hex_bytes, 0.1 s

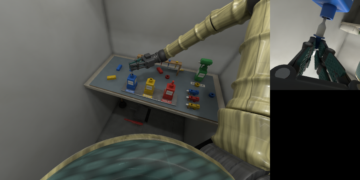R -18 422 567, -92 9 -38, 39 0 -92, 10. Camera 642, 0 76 65, 100 0 0

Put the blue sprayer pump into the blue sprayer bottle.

82B80B8018007F37FBFFF
